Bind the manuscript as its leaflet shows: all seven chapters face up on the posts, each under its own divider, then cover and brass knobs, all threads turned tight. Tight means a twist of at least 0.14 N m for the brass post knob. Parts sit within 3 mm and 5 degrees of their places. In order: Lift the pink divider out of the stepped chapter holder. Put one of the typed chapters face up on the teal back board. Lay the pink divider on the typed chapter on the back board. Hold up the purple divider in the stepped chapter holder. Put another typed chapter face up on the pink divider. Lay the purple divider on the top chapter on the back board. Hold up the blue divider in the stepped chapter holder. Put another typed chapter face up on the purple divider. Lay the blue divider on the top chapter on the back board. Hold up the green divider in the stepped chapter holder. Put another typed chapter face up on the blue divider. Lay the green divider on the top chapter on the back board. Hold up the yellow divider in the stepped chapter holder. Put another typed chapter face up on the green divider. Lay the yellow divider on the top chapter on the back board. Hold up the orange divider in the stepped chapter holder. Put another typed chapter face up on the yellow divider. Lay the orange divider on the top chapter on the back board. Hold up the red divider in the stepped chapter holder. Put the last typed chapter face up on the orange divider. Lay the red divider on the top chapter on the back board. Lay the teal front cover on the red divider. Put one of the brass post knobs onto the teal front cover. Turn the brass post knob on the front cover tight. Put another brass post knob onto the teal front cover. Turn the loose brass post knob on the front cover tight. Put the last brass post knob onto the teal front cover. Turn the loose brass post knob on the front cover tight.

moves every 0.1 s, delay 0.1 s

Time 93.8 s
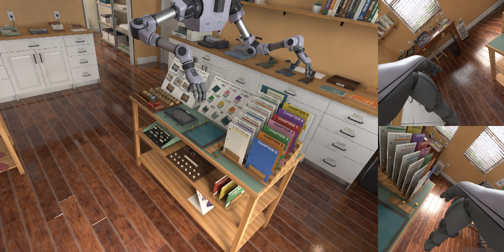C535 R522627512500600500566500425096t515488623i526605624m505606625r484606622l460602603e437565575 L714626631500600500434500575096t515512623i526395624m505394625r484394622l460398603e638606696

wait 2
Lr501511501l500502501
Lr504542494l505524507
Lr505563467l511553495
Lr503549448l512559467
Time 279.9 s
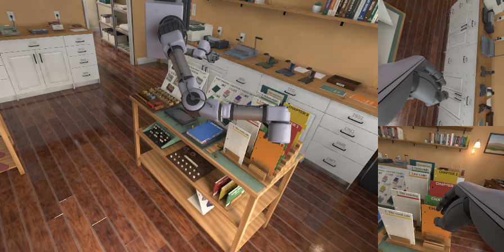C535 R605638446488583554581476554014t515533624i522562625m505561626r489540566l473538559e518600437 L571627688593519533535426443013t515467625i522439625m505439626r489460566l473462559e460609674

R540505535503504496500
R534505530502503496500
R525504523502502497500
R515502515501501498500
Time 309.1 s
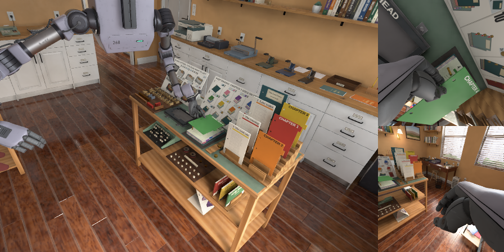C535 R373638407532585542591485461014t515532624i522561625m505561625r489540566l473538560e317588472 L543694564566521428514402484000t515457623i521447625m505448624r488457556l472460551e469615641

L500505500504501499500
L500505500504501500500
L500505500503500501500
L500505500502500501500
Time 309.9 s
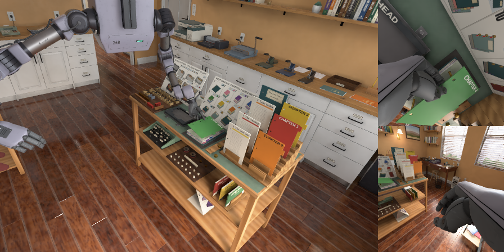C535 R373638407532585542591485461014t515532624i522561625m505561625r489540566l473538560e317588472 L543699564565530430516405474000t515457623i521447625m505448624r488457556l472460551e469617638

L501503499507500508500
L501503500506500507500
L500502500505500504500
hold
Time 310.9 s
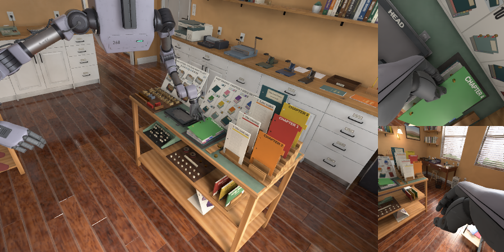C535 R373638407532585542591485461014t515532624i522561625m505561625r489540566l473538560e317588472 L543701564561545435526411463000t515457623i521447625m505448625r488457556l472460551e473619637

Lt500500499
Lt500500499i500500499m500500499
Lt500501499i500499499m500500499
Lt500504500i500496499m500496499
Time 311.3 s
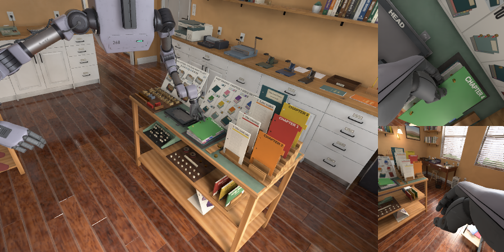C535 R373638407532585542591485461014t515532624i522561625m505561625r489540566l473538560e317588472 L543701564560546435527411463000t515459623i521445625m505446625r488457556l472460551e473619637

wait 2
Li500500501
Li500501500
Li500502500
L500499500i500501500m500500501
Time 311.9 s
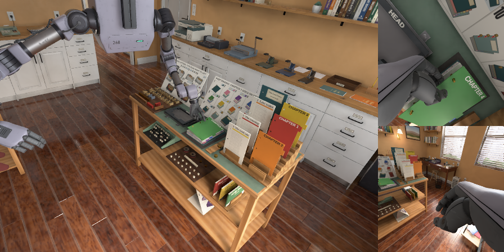C535 R373638407532585542591485461014t515532624i522561625m505561625r489540566l473538560e317588472 L543701564560546435527411463006t515463623i521442624m505442624r488457556l472460551e473619637

L500498500
L498498502
L494498507
L490498511
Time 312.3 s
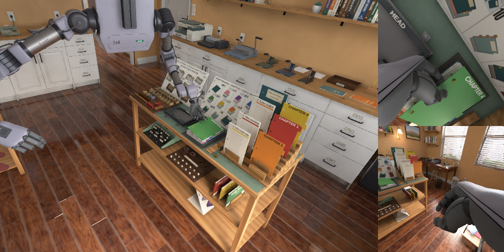C535 R373638407532585542591485461014t515532624i522561625m505561625r489540566l473538560e317588472 L543700564560546435527411463006t515463623i521442625m505442625r488457556l472460551e473618637

L488496513
L490488510
L496475505500500499500m500499499r500501502l500501502
L507463497501500496500t500503501i500498501m500497500r500501505l500501504
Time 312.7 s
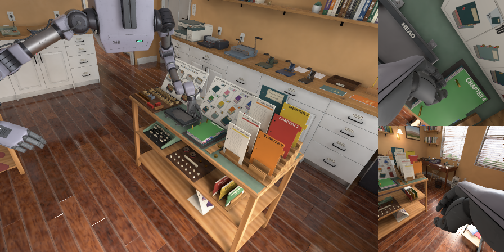C535 R373638407532585542591485461014t515532624i522561625m505561625r489540566l473538560e317588472 L539697569560546435527411463006t515463623i521442625m505442625r488457556l472460551e471614642

L520454488503501492500r500501505l500501504
L528451482505502489500t500503501i500498501r500501506l500501505
L533450479505502486500i500499500r500501505l500501504
L534450479505502485500r500501504l500501504
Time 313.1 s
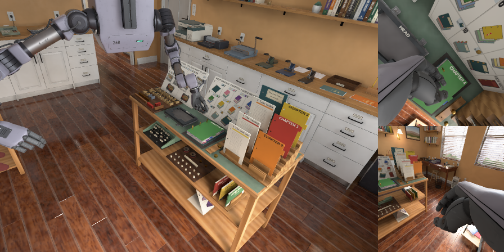C535 R373638407532585542591485461014t515532624i522561625m505561625r489540566l473538560e317588472 L547678564564542436516411458011t515466624i522440626m505439625r489459563l473461556e479608647

L534450479506502485500t500501500l500501502
L533451479506502486500i500499500
L534451479506502485500
L533452480506502485500
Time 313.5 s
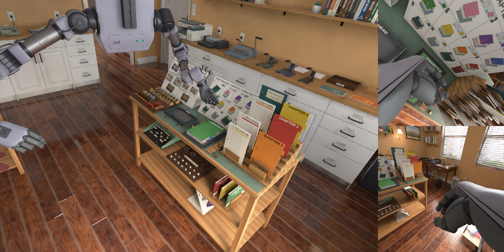C535 R373638407532585542591485461014t515532624i522561625m505561625r489540566l473538560e317588472 L561656555569533436496413450013t515467624i522439625m505439625r489460566l473462559e494607644

L533451480505502485500
L533452480505501486500
L531456482505501487500
L525464484504501489500
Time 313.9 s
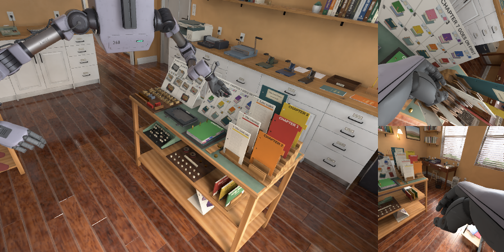C535 R373638407532585542591485461014t515532624i522561625m505561625r489540566l473538560e317588472 L573638548573524436479419445013t515467624i522439626m505439625r489460566l473462559e508607638

L517475490503501492500
L509487495502500496500
hold
hold
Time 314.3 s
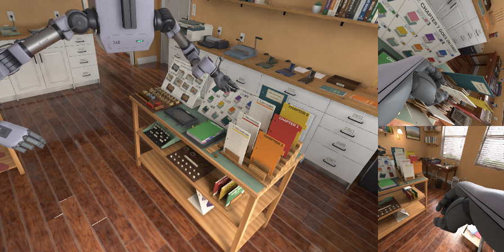C535 R373638407532585542591485461014t515532624i522561625m505561625r489540566l473538560e317588472 L581626542575519436469425441013t515467624i522439626m505439625r489460566l473462559e514608632

hold
L500500500
B501500502
B503501509
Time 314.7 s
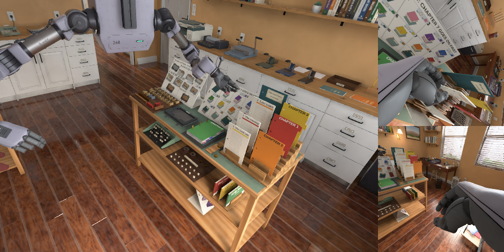C535 R373638407532585542591485461014t515532624i522561625m505561625r489540566l473538560e317588472 L581627542575519436469425441013t515467624i522439626m505439625r489460566l473462559e514608632

B506503518
B510505528
B514507538
R501500500 B517509547
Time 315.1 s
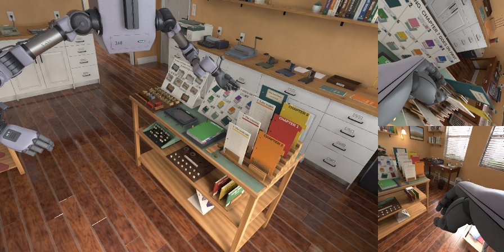C535 R385638403530585544593485467014t515532624i522561625m505561625r489540566l473538560e323588466 L585627551579519441473425440013t515467624i522439626m505439625r489460566l473462559e512608635

B519510555
B521511562
B523512568
B526514575
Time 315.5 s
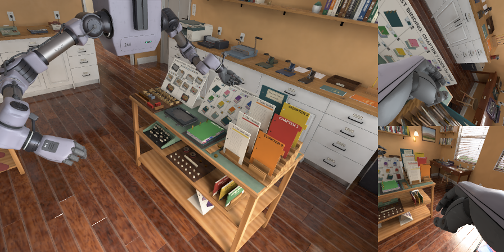C535 R414638396523585548597485480014t515532624i522561625m505561625r489540566l473538560e346588448 L591627570586519453481425437013t515467624i522439626m505439625r489460566l473462559e508608644

B527515579
B528516581
B528516583
B529516584
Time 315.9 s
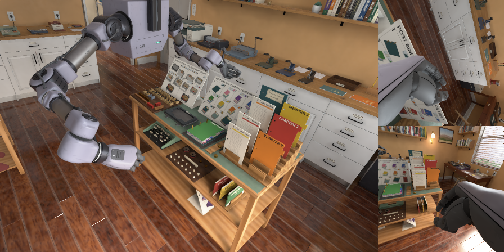C535 R469638394510585552599485506014t515532624i522561625m505561625r489540566l473538560e385588428 L596627607595519476498425434013t515467624i522439626m505439625r489460566l473462559e498608656

B528515583
B528515582
B527515578
B526514574
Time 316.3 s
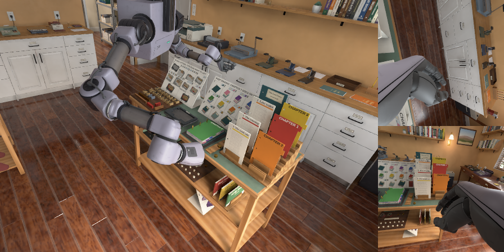C535 R520638405497585553594485529014t515532624i522561625m505561625r489540566l473538560e430589418 L592627642598519500514425435013t515467624i522439626m505439625r489460566l473462559e484608666

B524513570
B521512563
B519511557
B517509550
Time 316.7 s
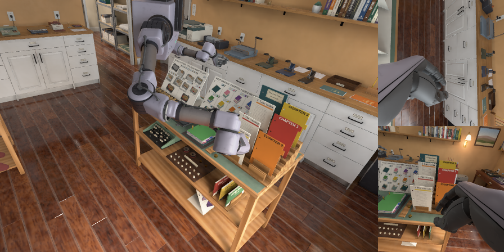C535 R558638422487585551587485547014t515532624i522561625m505561625r489540566l473538560e469589418 L582627670596519519527425440013t515467624i522439626m505439625r489460566l473462559e472608672

B515507541
B511505531
B507503522
B504502512
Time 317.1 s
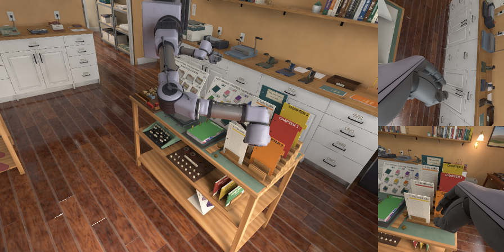C535 R579638436481585549581485557014t515532624i522561625m505561625r489540566l473538560e493588422 L574626684594519530533425443013t515467624i522439626m505439625r489460566l473462559e463608674

hold
hold
hold
hold
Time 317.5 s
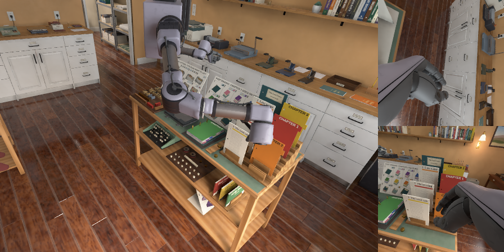C535 R580638437481585549580485558014t515532624i522561625m505561625r489540566l473538560e497588423 L573627686593519531534425443013t515467624i522439626m505439625r489460566l473462559e462608674

hold
R505495501
R512489503501500499500
R524479506502501498500
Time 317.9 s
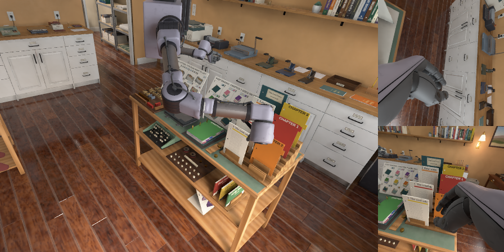C535 R582637438481585549580484558014t515532624i522561625m505561625r489540566l473538560e497589423 L573627686593519531534425443013t515467624i522439626m505439625r489460566l473462559e462608674

R534470509502501497500
R543466515502501497500
R547469520502502497500
R548477527502502497500
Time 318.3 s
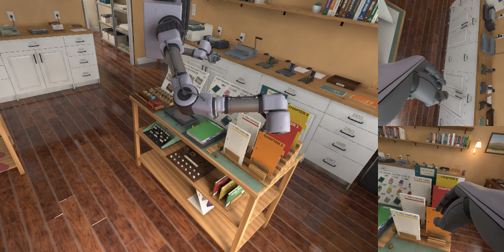C535 R597625442485584552580479556014t515532624i522561625m505561625r489540566l473538560e508593428 L573627686593519531534425443013t515467624i522439626m505439625r489460566l473462559e462609674

R548484533502502497500
R549490539502502497500
R547495540502502498500
R547498542502502498500
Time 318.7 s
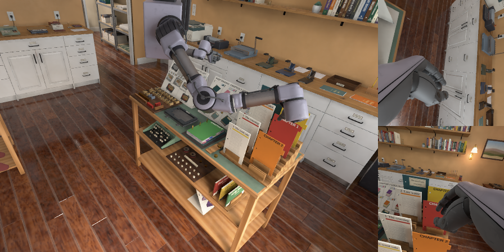C535 R618618456490583555581475553014t515532624i522561625m505561625r489540566l473538560e527598441 L573627686593519531534425443013t515467624i522439626m505439625r489460566l473462559e462609674

R547500543502502497500
R545501543
R545501543501502497500
R544500541501502497500
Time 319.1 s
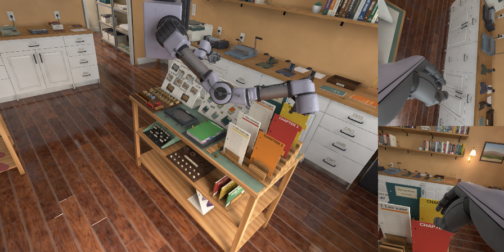C535 R637618474493581558581471551014t515532624i522561625m505561625r489540566l473538560e545597458 L573627686593519531534425443013t515467624i522439626m505439625r489460566l473462559e462609674

R539501535501502498500
R529501526
R517501515500501498500
R508501507
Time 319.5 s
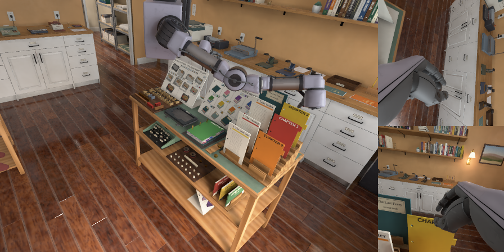C535 R652618487496580560581468549014t515532624i522561625m505561625r489540566l473538560e559585472 L573626686593519531534425443013t515467624i522439626m505439625r489460566l473462559e462609674

hold
hold
hold
hold
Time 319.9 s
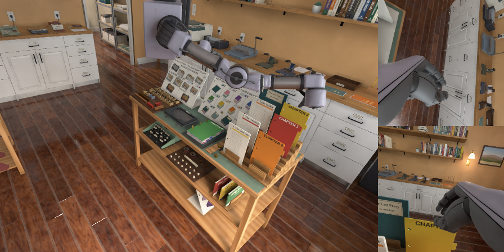C535 R653618488497580559581467548014t515532624i522561625m505561625r489540566l473538560e561583473 L573627686593519531534425443013t515467624i522439626m505439625r489460566l473462559e462608674

hold
R500501499
hold
R500500499
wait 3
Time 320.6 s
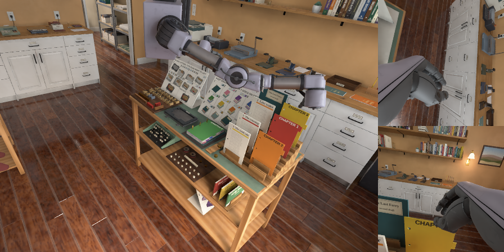C535 R653618488497580559581467548014t515532624i522561625m505561625r489540566l473538560e561583473 L573627686593519531534425443013t515467624i522439626m505439625r489460566l473462559e462608674

R498506503
R496513506500500501500
R493519508
R493520509
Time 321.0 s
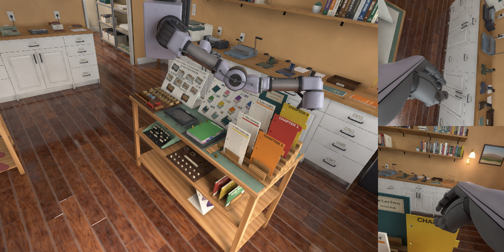C535 R652622489496580559581468548014t515532624i522561625m505561625r489540566l473538560e560586473 L573627686593519531534425443013t515467624i522439626m505439625r489460566l473462559e462608674

R493520508
R495516507i500498500m500499500
R497509504t500504500i499494500m500495500
hold
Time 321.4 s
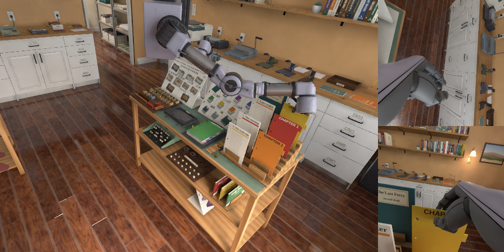C535 R650628492497581559581468548013t515533624i522560626m505560625r489540566l473538559e557593474 L573627686593519531534425443013t515467624i522439626m505439625r489460566l473462559e462608674

R498504502501500501500i499494499m500495500
R498504502t500503500i499494499m500495500
Rt500503500i500498500m500495500
Rt500504501i500500499m500499500
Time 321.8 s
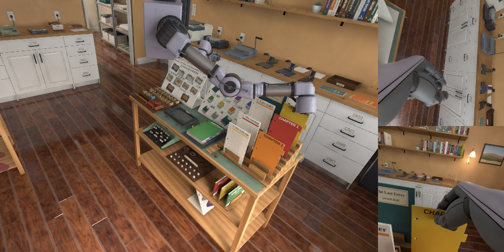C535 R650628492498581559581467548002t515537624i521554626m505554626r489540566l473538559e556594474 L573627686593519531534425443013t515467624i522439626m505439625r489460566l473462559e462609674

Rt500504500i500500499m500501499
Rt500501500i500498500m500498499
Rt501513495i499491498m500490496r500500498l500500499
Rt503526487i499484493m500484492r500500497l500500497
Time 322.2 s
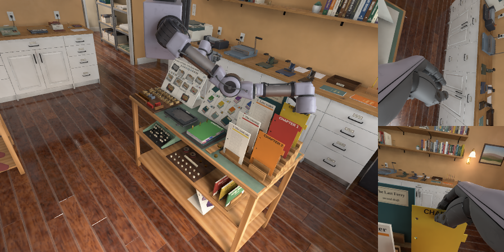C535 R650628492498581559581467548000t515539625i521555626m505554626r489540566l473538560e556594474 L573627686593519531534425443013t515467624i522439626m505439625r489460566l473462559e462608674

Rt505534480i498480490m500481488r500500497
Rt505533481m500482489r500500497
Ri498480491m500481489r500500497l500500498
Rr500500497l500500498
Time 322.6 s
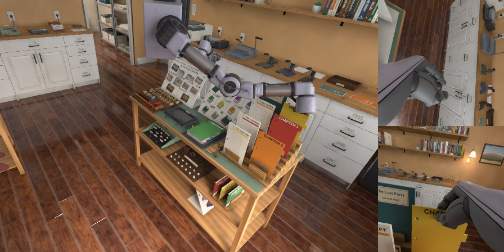C535 R650628492498581559581467548000t514542623i521553625m505553625r489540562l473538556e556595474 L573627686593519531534425443013t515467624i522439626m505439625r489460566l473462559e462608674

Rr500500497l500500498
R498502501r500501497l500501498
R498496501500499502500
R499487502499498503500t506532482r500501498l500501498
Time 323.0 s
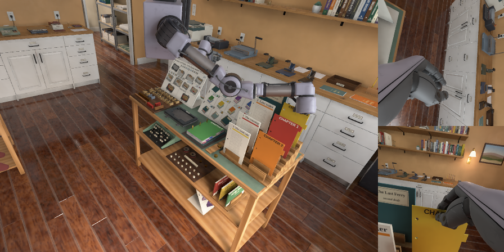C535 R650628492497580559582468548000t514542623i521552625m505552625r488541558l473538554e556594474 L573627686593519531534425443013t515467624i522439626m505439625r489460566l473462559e462608674

R501473502496496506500t506530485i499482491m500483490r500501498l500501498
R503461501492494508500t504523490i499486494m500487493l500501498
R503450501491493509500t504525488i499485493m500486492r500501499
R502442501492493508500l500501499
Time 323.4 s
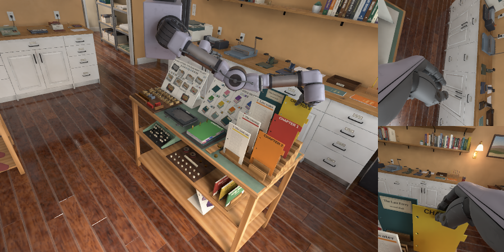C535 R650617493486584553581479555000t515540624i521552625m505551625r488542556l472540551e560587476 L573627686593519531534425443013t515467624i522439626m505439625r489460566l473462559e462608674

R501437500495496505500t505530485i499484492m500485491
R500438500t506533482i499483491m500484490
R497445498t506534481i499482491m500483490
R495452495
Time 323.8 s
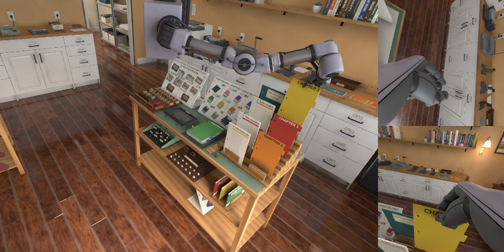C535 R650591492479585547579487560000t515541624i521552625m505551625r488543556l472540550e567569479 L573627686593519531534425443013t515467624i522439626m505439625r489460566l473462559e462609674

R486470486
R475485476t505531484i499483492m500484491
R463500465t505526488i499486494m500487493
R458504460t505529485i499484492m500485491
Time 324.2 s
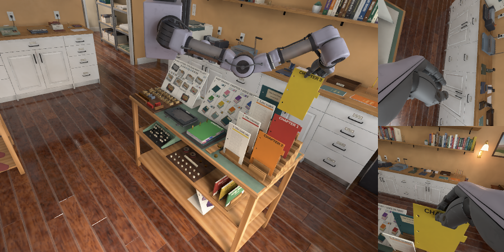C535 R642580485479586547579487559000t515541624i521552625m505551625r488543556l472540550e565570474 L573627686593519531534425443013t515467624i522439626m505439625r489460566l473462559e462608674

R455507455t506532482i499482491m500484490
R455507456t506534481i498481491m500484490
R454507455
R454507456
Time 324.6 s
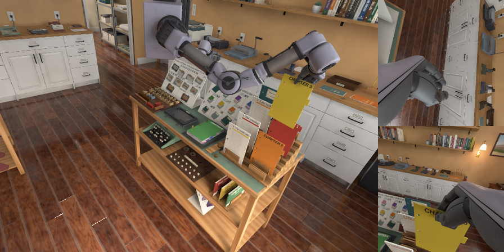C535 R623582468479586547579487560000t515541624i521552625m505551625r488543556l472540550e551584455 L573627686593519531534425443013t515467624i522439626m505439625r489460566l473462559e462608675

R454506455
R454507455501500500500
R455512457
R456519459
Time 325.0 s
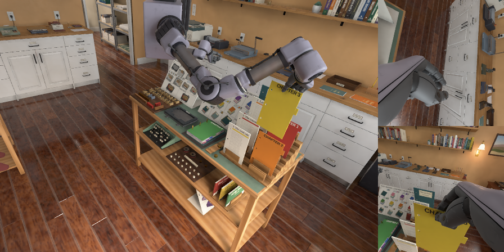C535 R604585450479586547579487559000t515541624i521552625m505551625r488543556l472540550e531585435 L573627686593519531534425443013t515467624i522439626m505439625r489460566l473462559e462608675

R459529465t505531483i499483491m500485491
R464540472501501500500t504528486i499484492m500487492
R472551483t504526487i499486493m500488493
R480556492t505529485i499484492m500487492
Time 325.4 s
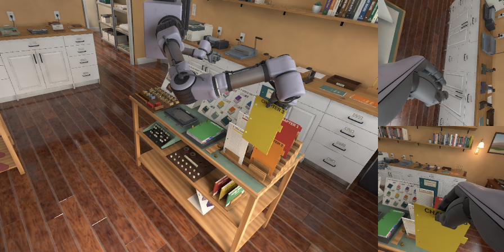C535 R588599437480585548580486559000t515541624i521552625m505551625r488543556l472540550e506577420 L573627686593519531534425443013t515467624i522439626m505439625r489460566l473462559e462608675

R487559499t505533482i499482491m500485491
R490560501500501500500t505534481i498481490m500484490
R492557503i498481491
R493553503
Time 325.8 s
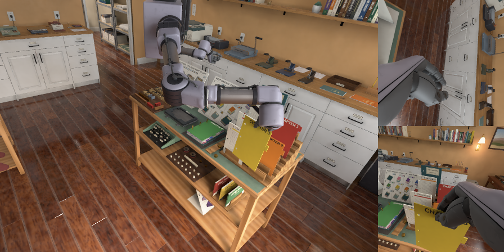C535 R582623437480585549580486558000t515541623i521552625m505551625r488543556l472540550e498579419 L573627686593519531534425443013t515467624i522439626m505439625r489460566l473462559e462608674

R495539503
R497524502
R499511500
Rt505528487i499484493m500488493
